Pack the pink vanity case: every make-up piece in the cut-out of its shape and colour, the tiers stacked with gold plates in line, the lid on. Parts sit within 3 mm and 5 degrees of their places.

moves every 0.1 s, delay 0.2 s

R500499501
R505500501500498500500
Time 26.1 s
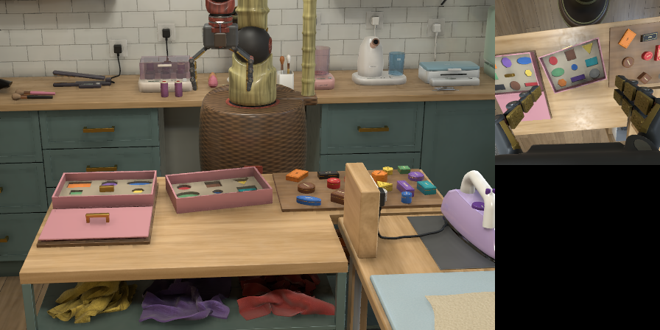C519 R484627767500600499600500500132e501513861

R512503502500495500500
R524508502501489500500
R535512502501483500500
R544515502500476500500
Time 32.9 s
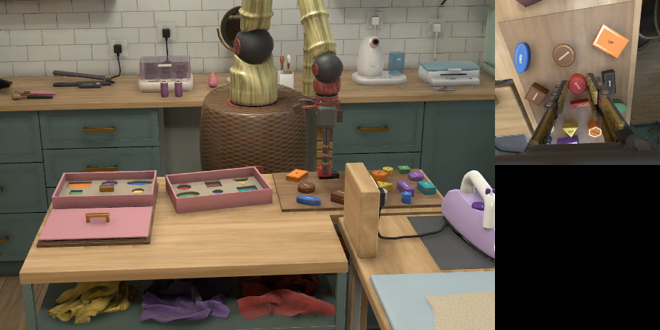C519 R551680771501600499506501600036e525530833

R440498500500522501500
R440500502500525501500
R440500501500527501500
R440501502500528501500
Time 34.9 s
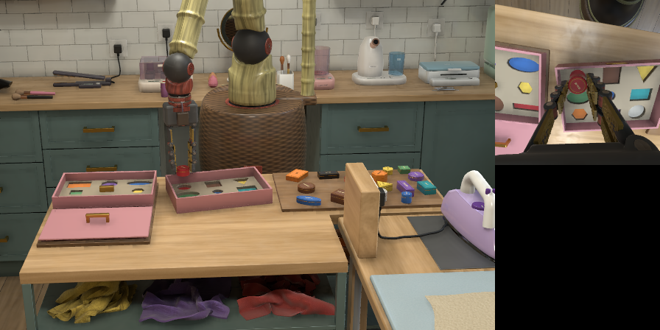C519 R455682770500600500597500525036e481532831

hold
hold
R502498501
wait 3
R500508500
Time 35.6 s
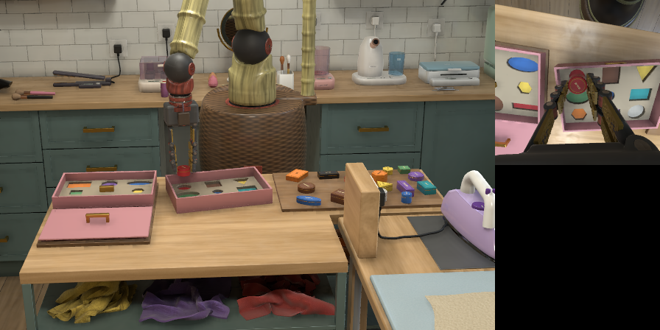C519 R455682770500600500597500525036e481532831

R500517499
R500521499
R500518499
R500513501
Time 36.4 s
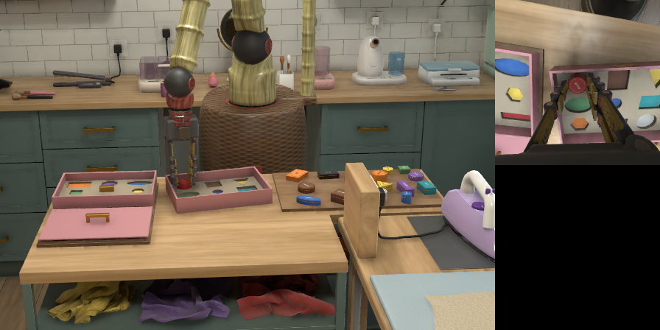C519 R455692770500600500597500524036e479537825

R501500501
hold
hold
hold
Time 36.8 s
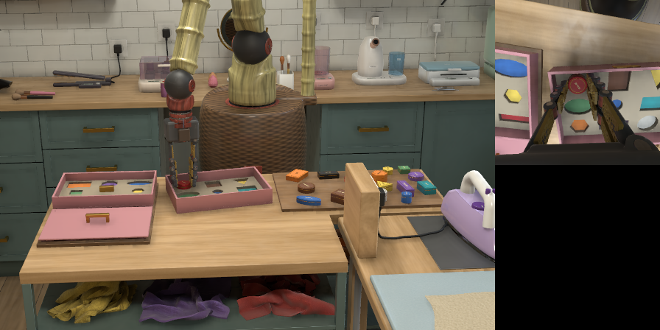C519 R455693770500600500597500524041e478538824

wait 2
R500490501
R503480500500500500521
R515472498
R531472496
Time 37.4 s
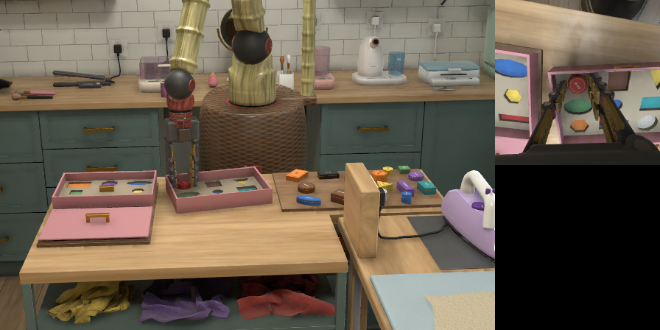C519 R455691770500600500597500524041e479536826

R545479493
R553487490
R557495490500500500500
R558498490
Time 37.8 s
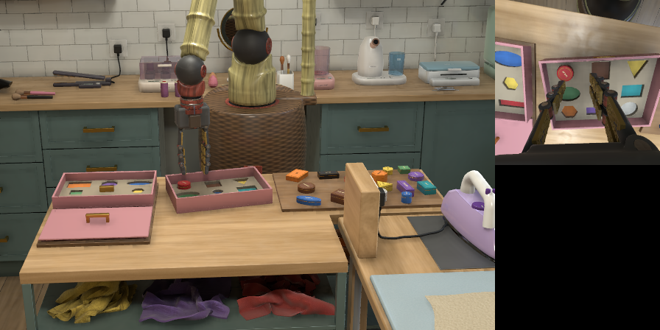C519 R468682768500600500597500524056e489531830

R557499491
R557498490
R557498490
R557499490
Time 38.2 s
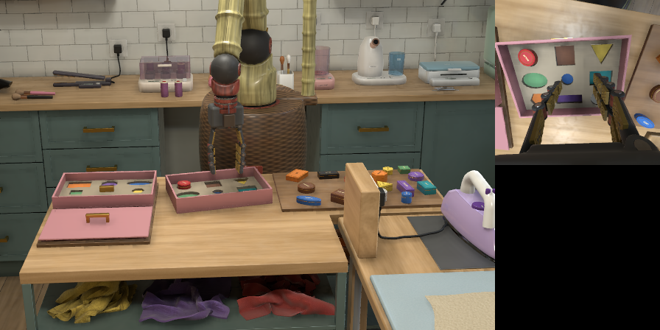C519 R491681763499600500597501524062e500531828

R557499490
R557499490
R556499490
R556499490
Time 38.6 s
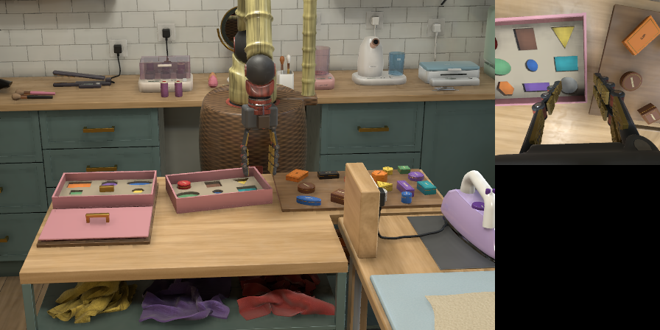C519 R515681759499600500597501524062e511532826

R556499490
R557499490
R556499490
R556499490
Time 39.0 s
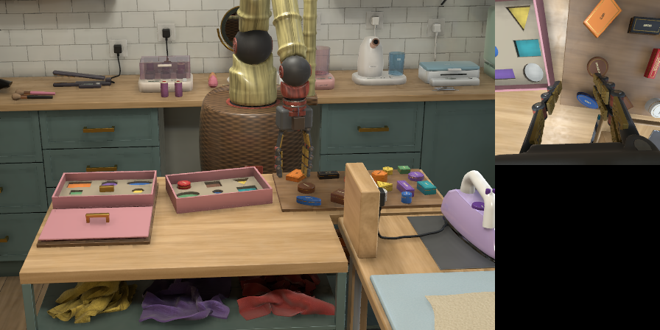C519 R538681755499600500597501524062e522535823

R556499490
R557500490
R557500490
R556501490
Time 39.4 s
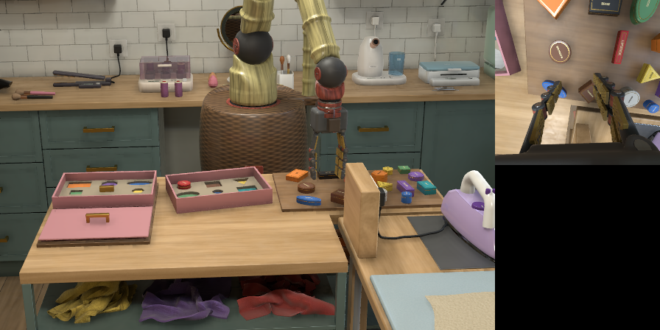C519 R562681751500600500597500524062e533540820

R551503491499500500500
R544504492
R531507495
R518508497
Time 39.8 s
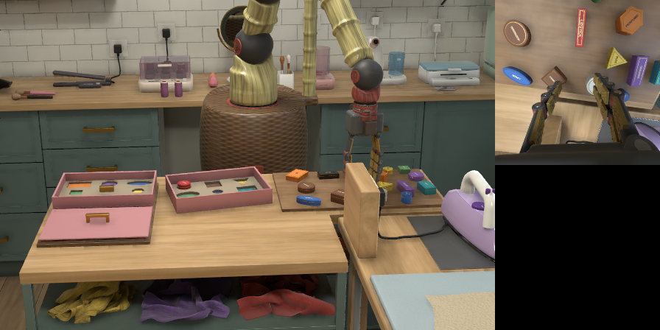C519 R584682747499600500597501524062e545546816

R507505499
hold
R499498501
R499498501500500499500
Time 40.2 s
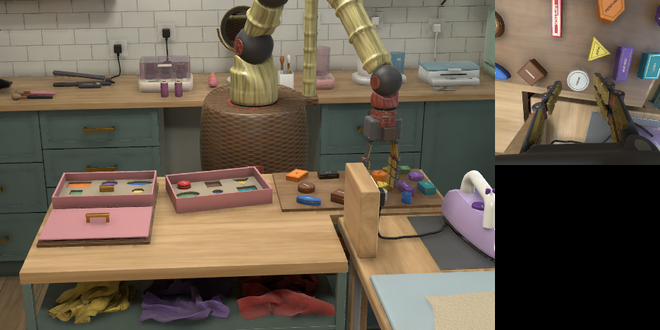C519 R591686746499600500597501524062e548549815

hold
hold
R499503502
R499508502
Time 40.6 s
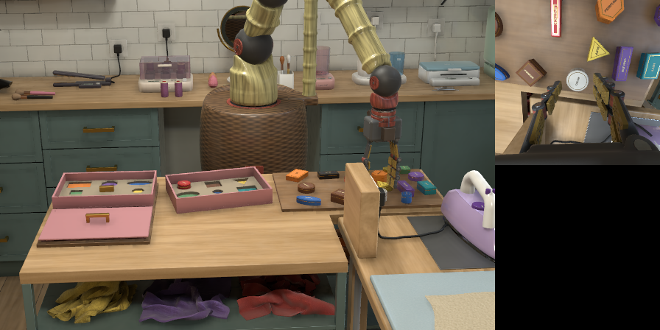C519 R591686746500600500597500524062e548549814

R499511502
R500510501500500500480
R499507502
R499504502
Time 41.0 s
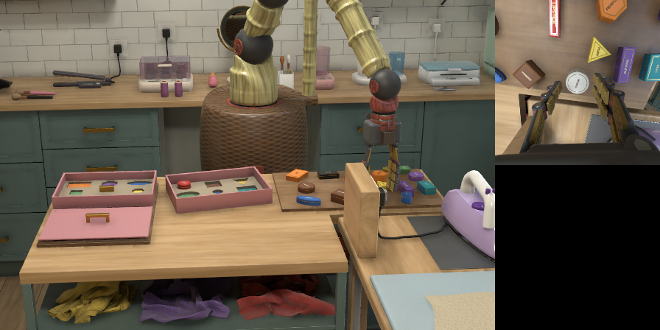C519 R591689746500600500597500524062e549552813

hold
hold
hold
hold
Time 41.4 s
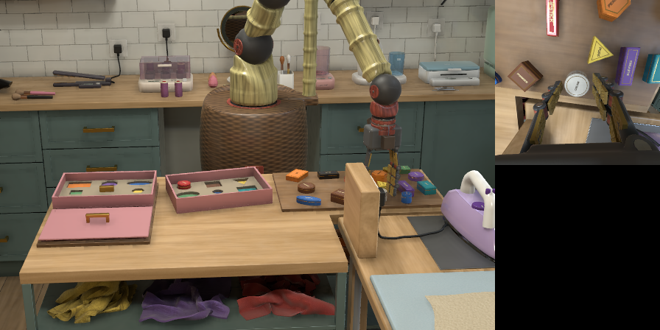C519 R591691746500600500597500524053e549552813

R499499501500500500493
hold
hold
R498490501
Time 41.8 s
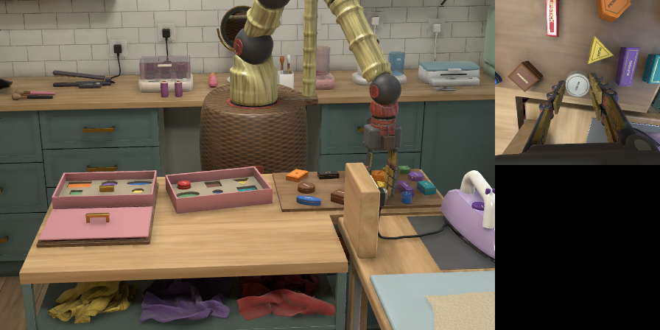C519 R591691746500600500597500524046e549553813

R495481501
R484472501
R470470503
R457474504
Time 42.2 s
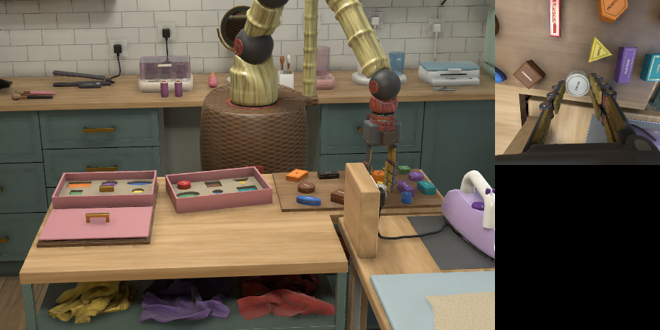C519 R589686746500600500597500524046e547549815

R449483505
R444493505
R444497504
R444499504
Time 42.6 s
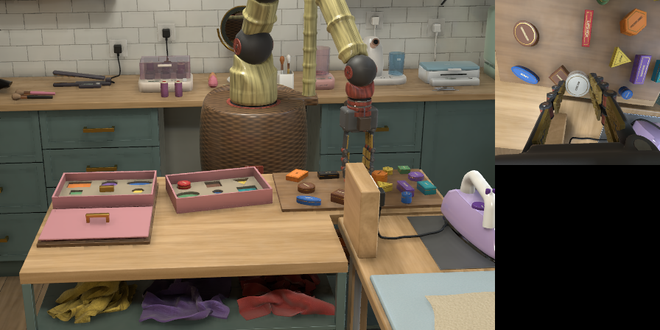C519 R570679747501600500597499524046e535540819

R444499505
R444500506
R444500505500500500500
R444500505
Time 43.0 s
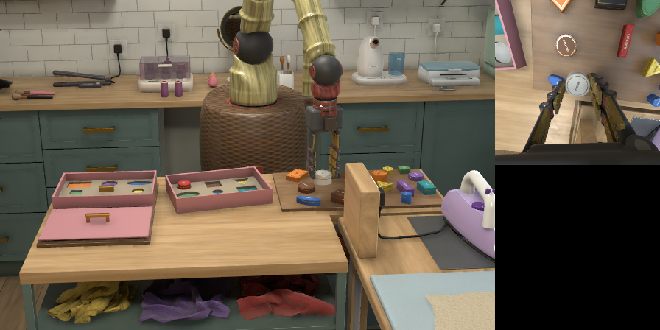C519 R547679749500600500597500524046e524537820

R444500504
R444500504
R445500505
R449500505
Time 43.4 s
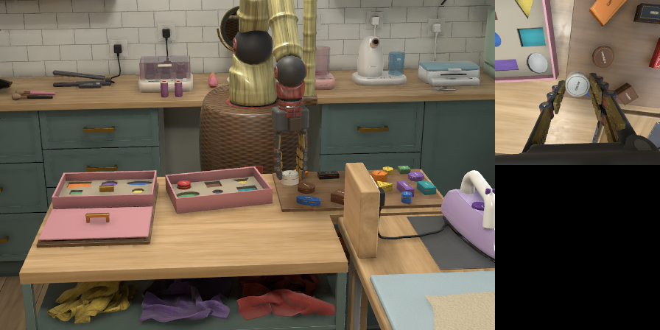C519 R525680750501600500597499524046e513535821

R455499504
R466499502
R477499502
R489499501
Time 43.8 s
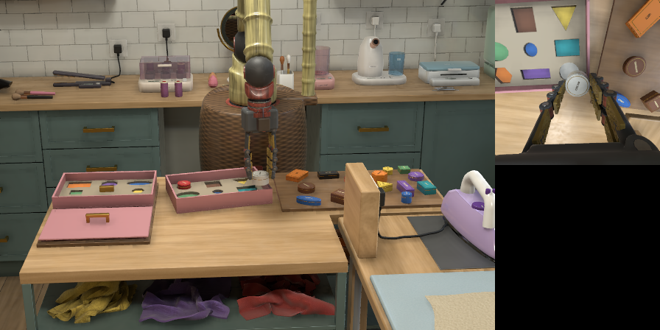C519 R506680751501600500597499524046e505534822

R496499501
hold
hold
hold
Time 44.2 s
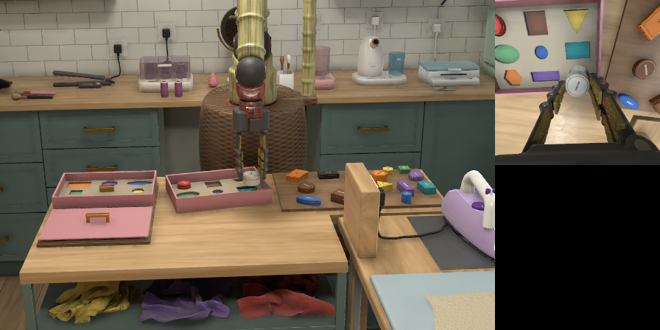C519 R504681751500600500597500524046e504534822

hold
R499498502
R498498502
hold
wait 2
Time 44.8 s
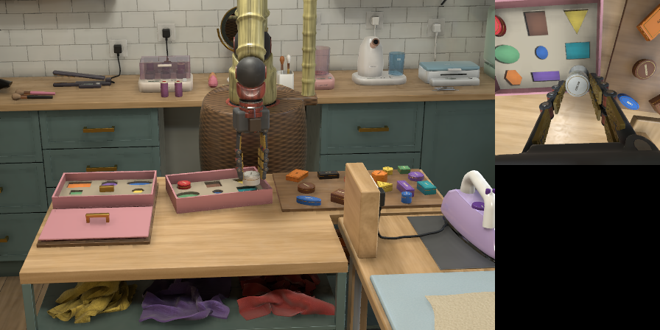C519 R503680751500600500597500524046e504534822

R501508502
R502517503
R502522503
R500518501
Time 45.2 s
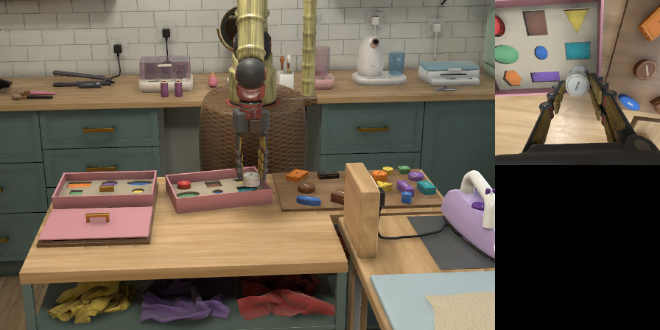C519 R504684752500600501597500524046e504536820

R499513501
R499508501
R499504501
R500503502500500500510
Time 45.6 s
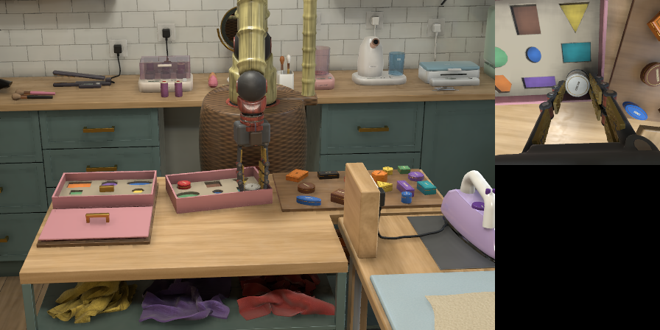C519 R504691752500600500597500524046e504539817

R499501501500500500505
R499500501
hold
hold
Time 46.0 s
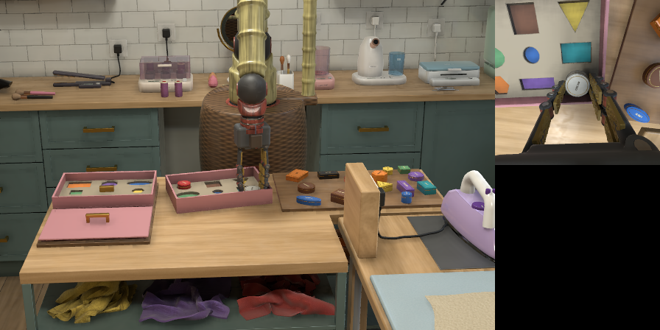C519 R504692752500600500597500524048e504540816

hold
hold
hold
hold
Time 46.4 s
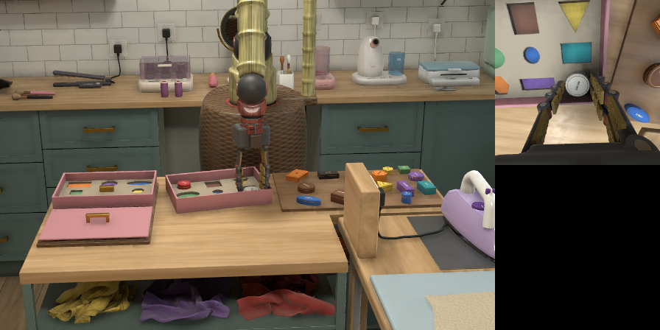C519 R504692752500600500597500524051e504540816

hold
R500489501
R502479500500500500491
R512472499
R525474499
R542481496500501500500
R553489494500503500500
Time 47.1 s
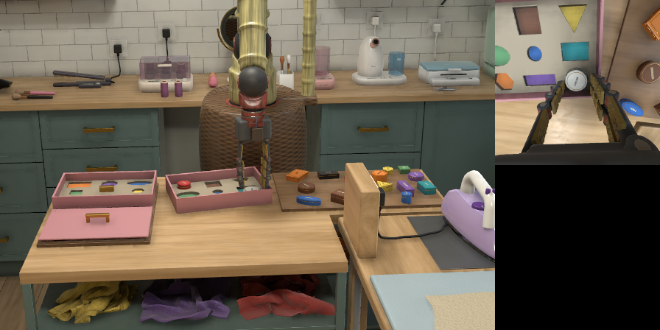C519 R507684752500600500597500524051e507535821

R559496494500504500500
R560498494500504499500
R559499495500505499500
R559498495500505499500
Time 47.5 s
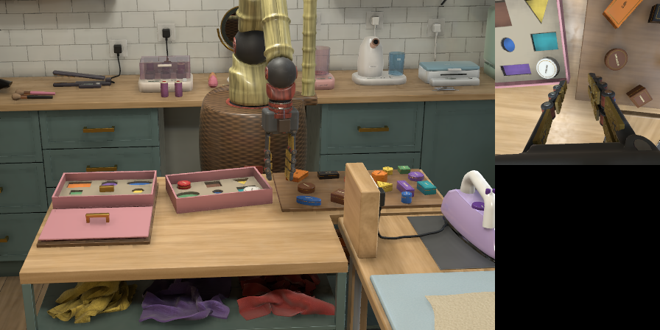C519 R529681749499600500598501520042e518536820

R559498495500505499500
R559499495500505499500
R559499495499506499500
R559499494499506499500
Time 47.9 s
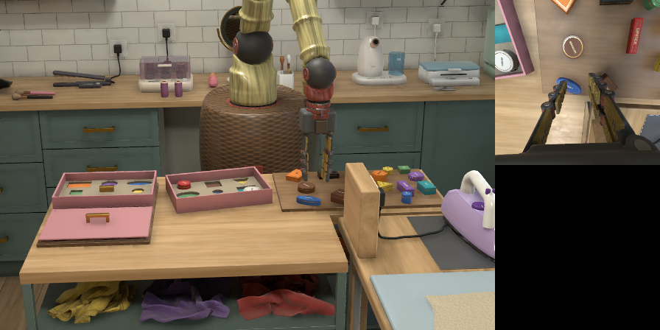C519 R554681747499600500599501513042e530540818

R559498494499506499500
R559499495500505499500
R559499494500505498500
R558500495500504498500
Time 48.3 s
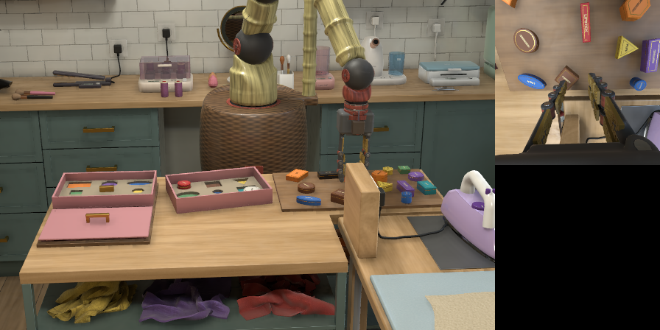C519 R578681745499600500600501505042e542545816

R554502495499503499500
R548505496499502499500
R534508497
R519509499500501499500
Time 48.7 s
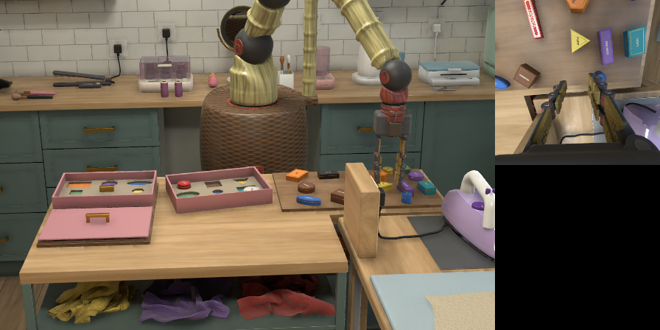C519 R602682742499600500600501500042e554554813

R506506500
hold
hold
hold
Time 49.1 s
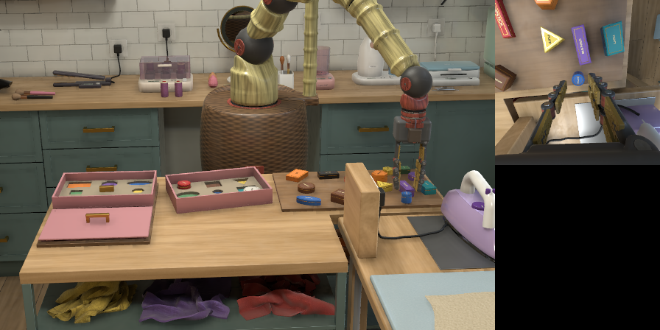C519 R610685741499600500600501499042e557557812

hold
R500505503
R500511504
R500514504
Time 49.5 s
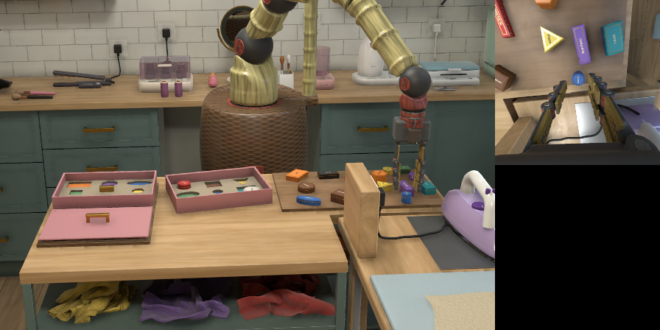C519 R610685742500600500600500499042e557558812

R499511502500500500480
R499507501
R499504501
R499500501499500499500
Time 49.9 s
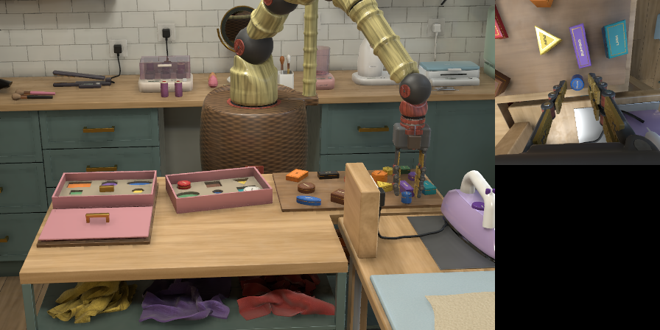C519 R610691742500600500600500499042e559561811

hold
hold
hold
R499498501500500500493
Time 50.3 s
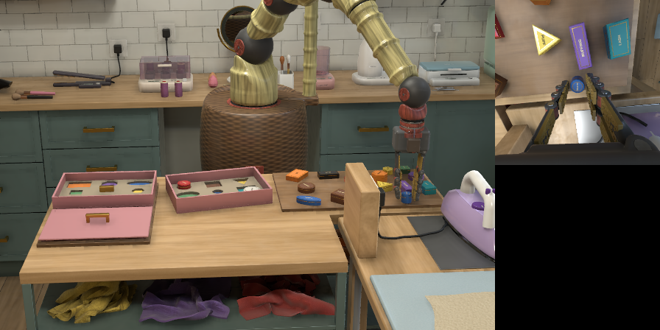C519 R610692742500600500600500499027e558560811

hold
R499498501
hold
hold
R498489501
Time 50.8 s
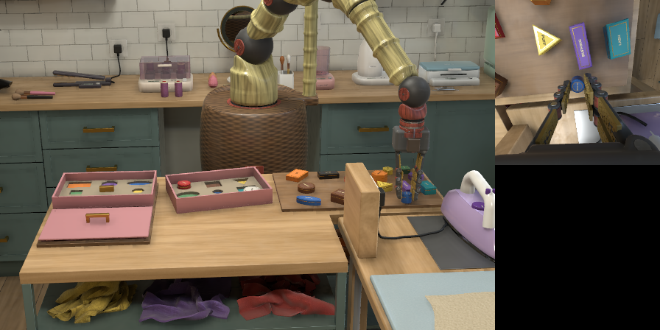C519 R610692742500600500600500499026e559561811

R495479502
R482470503
R465469507
R451475508501499500500
R444484509501498500500
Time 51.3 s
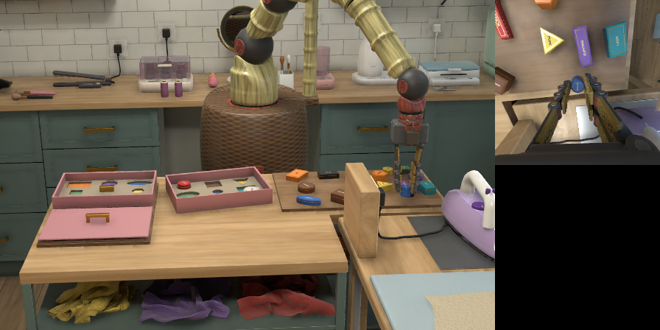C519 R606684743500600499600500499026e553552814

R441494510501497501500
R441497510500497501500
R441499510500496501500
R441499510500496501500
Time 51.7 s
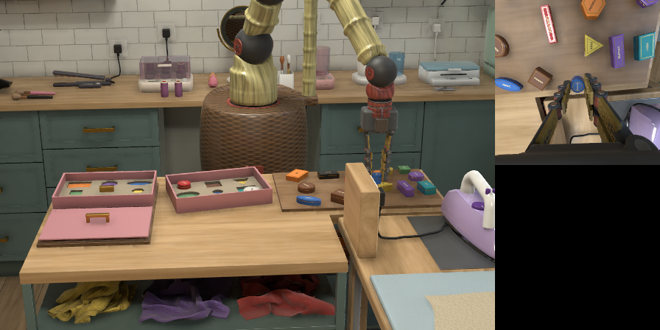C519 R583679746501600500600499502026e540543818

R441500510501496501500
R441499510500496501500
R441500510500495501500
R441500510500495501500
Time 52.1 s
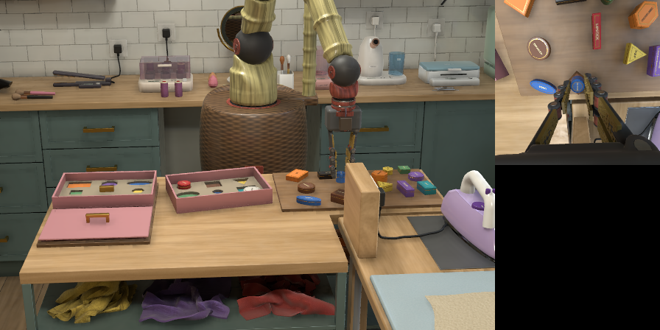C519 R559680749501600500600499507026e528538821

R441499510501495501500
R440499510500496501500
R440500510500496501500
R441500510500496501500
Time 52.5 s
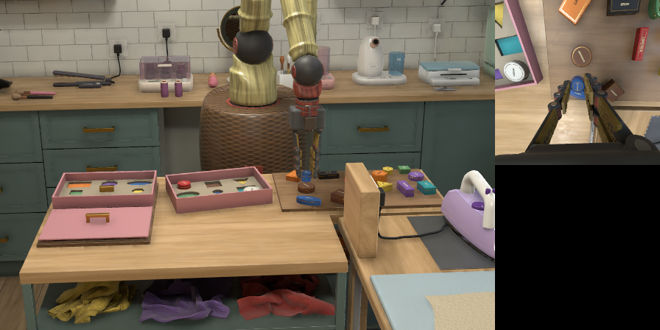C519 R536680753501600500599499514026e517534824

R441499509500495501500
R441500509500495501500
R440500510500496501500
R441500510500497501500
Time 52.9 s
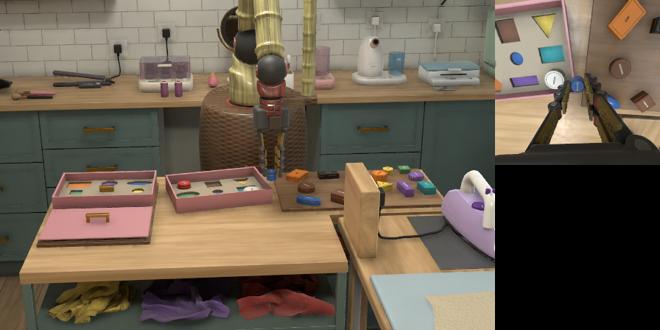C519 R512680756501600500598499520026e506532826

R445499509
R451500508501499501500
R463500506501499501500
R475500504
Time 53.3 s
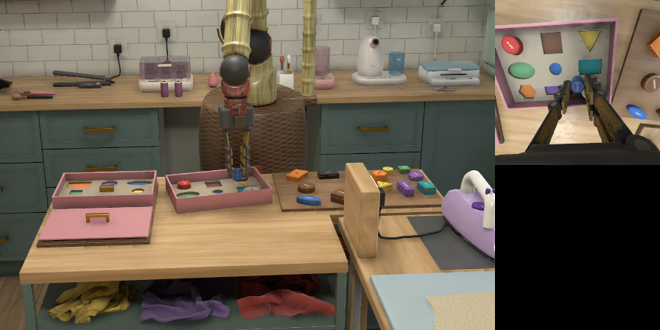C519 R489681760501600499597499524026e496532827

R487498502
hold
R500498500
Re500498493
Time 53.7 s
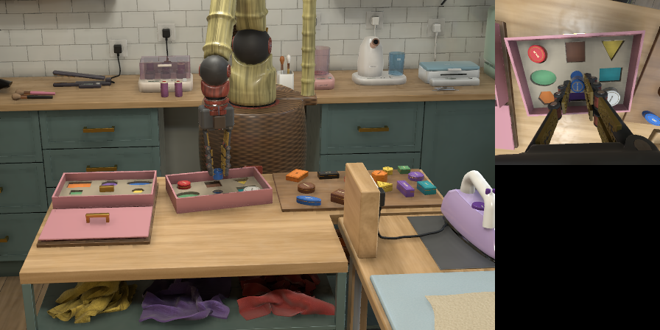C519 R479681761500600500597499525026e493532827

hold
hold
hold
R499508502
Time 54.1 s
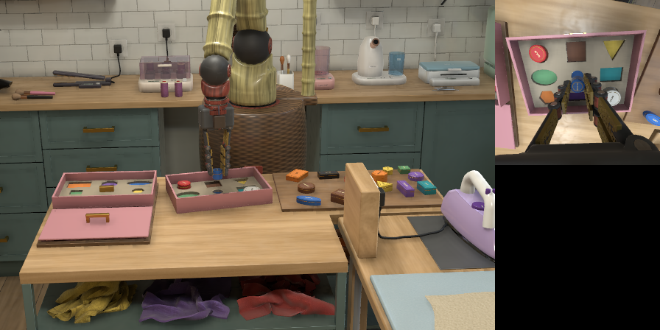C519 R480681761500600500597500524026e493532827

R499517502499500500500
R500522502
R500518501
R500514501
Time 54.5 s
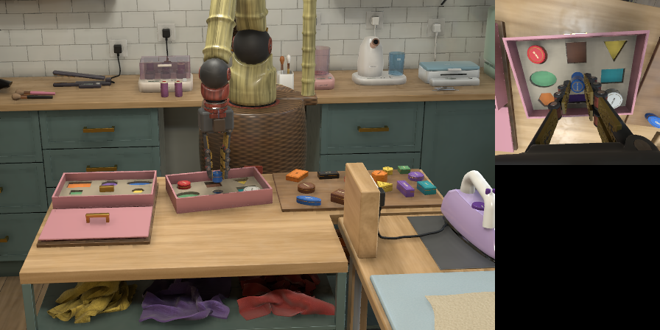C519 R479686761500600500597500524026e492535824

R500509501
R500505501
R500502501500500500510
R500501501500500500505
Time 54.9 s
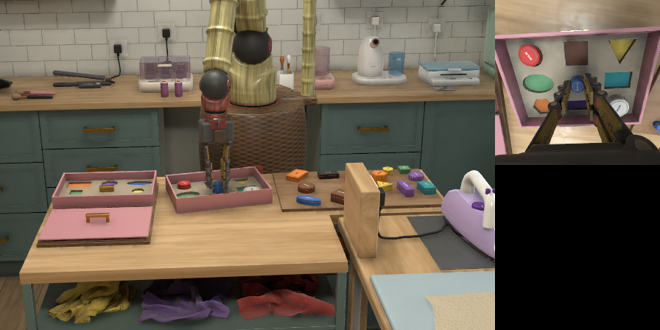C519 R479692761500600500597500524026e492538821

R500500501
hold
hold
hold
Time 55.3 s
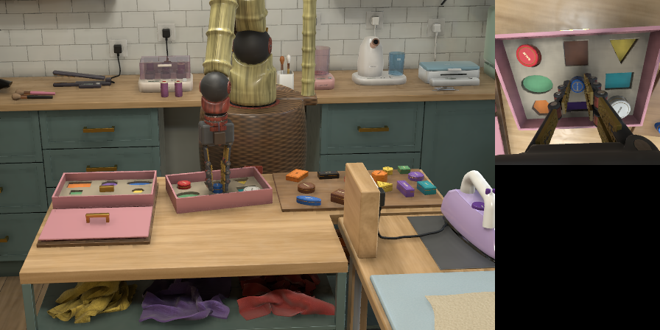C519 R479693761500600500597500524028e491538820

hold
hold
R500490501500500500518
R502481501
R514473500
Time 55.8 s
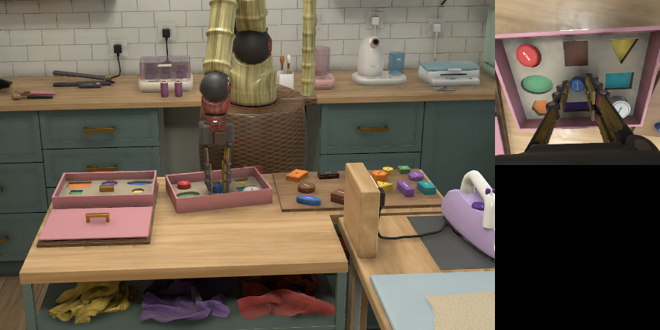C519 R479692761500600500597500524031e492538821

R530473501
R545479501
R553488501
R557495501
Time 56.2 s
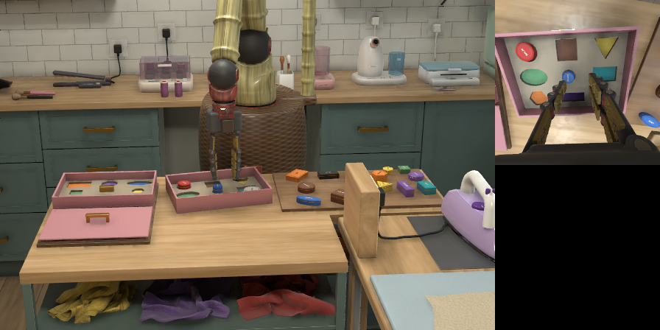C519 R490682761500600499597500524049e498532827

R557498501
R557499501
R557499501500501499500
R557499501
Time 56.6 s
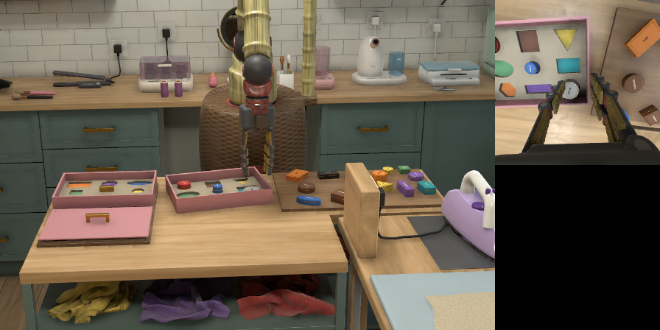C519 R513681761499600500597501524049e509531828

R557499501
R557499501
R557499500
R557499500500501499500
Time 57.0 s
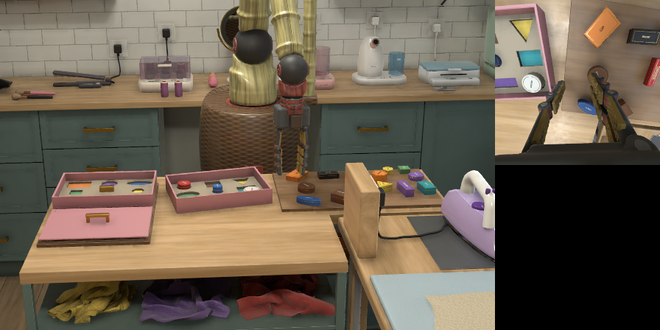C519 R537681761499600500597501523049e520532827

R557499500
R556499501
R556499501
R557498500
